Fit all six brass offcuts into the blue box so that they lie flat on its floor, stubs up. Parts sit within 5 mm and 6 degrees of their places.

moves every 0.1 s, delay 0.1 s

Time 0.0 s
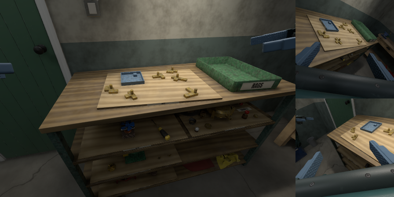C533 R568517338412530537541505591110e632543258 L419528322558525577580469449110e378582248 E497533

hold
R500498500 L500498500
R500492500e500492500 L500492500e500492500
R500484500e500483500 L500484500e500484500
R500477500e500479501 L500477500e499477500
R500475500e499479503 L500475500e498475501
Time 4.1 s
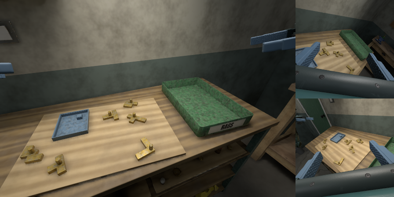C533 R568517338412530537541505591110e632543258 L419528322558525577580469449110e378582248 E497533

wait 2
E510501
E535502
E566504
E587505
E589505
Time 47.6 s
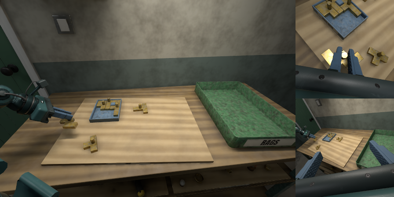C535 R610516296438530573577505563110e631542196 L419593353552573543564500423015e372547257 E523535

hold
L502496503500496499500
L504495505500491499500
L507495507500486500500
L508495509500483501500
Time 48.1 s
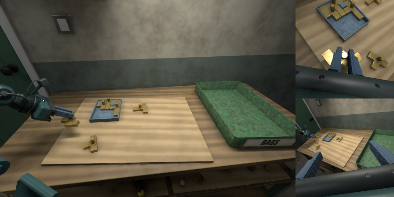C535 R610516296438530573577505563110e631542196 L420592355549573548571499429015e372547257 E523535

L508495511501482500500
L508496510500481500500
L508497509500481500500e500498512
L508498510500481499500
L508498510500481499500
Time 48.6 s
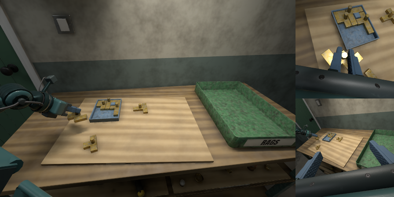C535 R610516296438530573577505563110e631542196 L425590361527573563592500461015e372542262 E523535

L508498509500481500500
L508498510500480500500
L508498510500480499500
L507498510500481499500
L507499509500481500500
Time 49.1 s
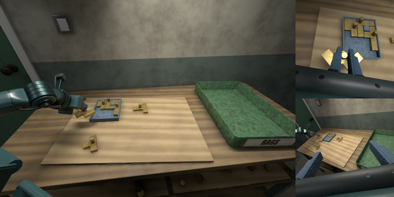C535 R610516296438530573577505563110e631542196 L429590366505573568600500493015e374543273 E523535

L508499509500481500500
L508500509500481500500
L508501509500481500500
L508501509500481500500
L508501509501481500500
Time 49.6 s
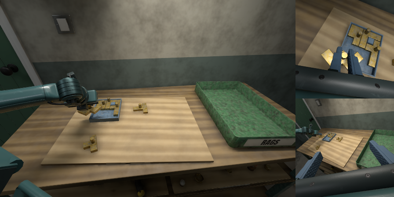C535 R610516296438530573577505563110e631542196 L433591372478574564595500532015e383543295 E523535

L508501508501481500500
L508502508500481500500e522498532
L508503508500482500500
L508502507500484500500
L506502505500487500500
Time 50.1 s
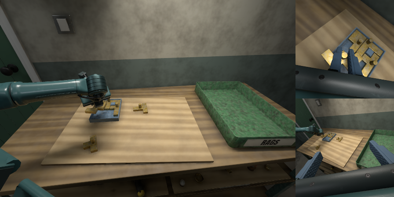C535 R610516296438530573577505563110e631542196 L437593376458573553578500562015e395544311 E523535

L504502503500491499500
L503504502500495499500
L501512501500498500500
L500519500
L500513499
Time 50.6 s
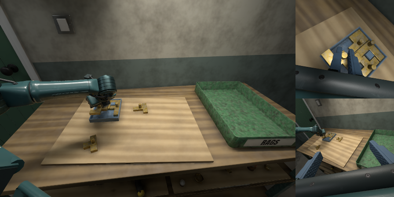C535 R610516296438530573577505563110e631542196 L438598378453573549572500569015e399546315 E523535

L501504499
hold
hold
L499499500
L499501500
L499503499
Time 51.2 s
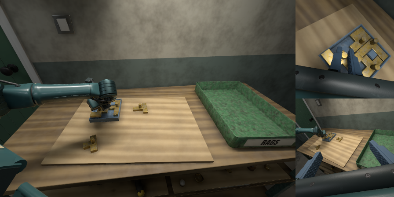C535 R610516296438530573577505563110e631542196 L438600378453573549572500569015e399546315 E523535

L500505499
L500506499
L501507500
L501508500
L500508499
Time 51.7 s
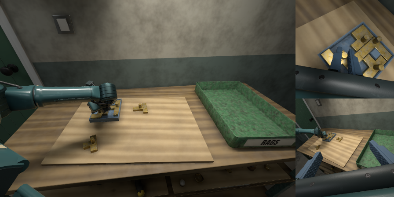C535 R610516296438530573577505563110e631542196 L438604378453573549572500569015e400547315 E523535

L500504499
hold
hold
L500501500500500500510
L500501500500500500507
hold
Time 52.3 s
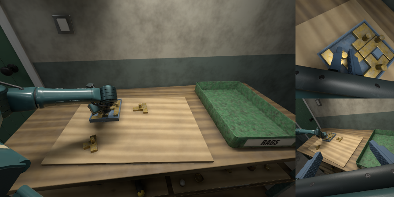C535 R610516296438530573577505563110e631542196 L438605378453573549572500569019e400548316 E523535

L500500500
L500494500
L500483500
L504475501
L510473502500502501500
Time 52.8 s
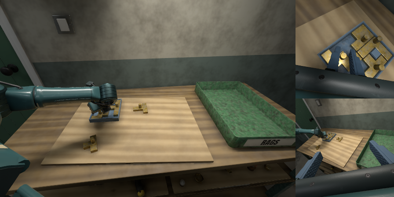C535 R610516296438530573577505563110e631542196 L438601378453573549572500569022e399546315 E523535

L520477504501506501514e507490507
L531486505502510502500
L541492507503512502500
L548496508504514502500
L552499509504515502500
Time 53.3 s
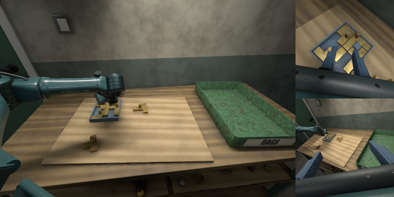C535 R610516296438530573577505563110e631542196 L451592380459571557581500559036e405544320 E523535

L554503509504516502500
L553507509504516502500
L553511508504516502500
L548512507504514501500e530505511
L539511506503511501500e524502508
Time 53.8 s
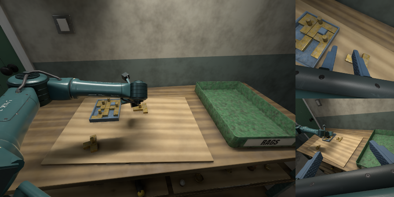C535 R610516296438530573577505563110e631542196 L480594385475565572594500533036e422546329 E523535

L525507504502508500500
hold
L501500500
hold
hold
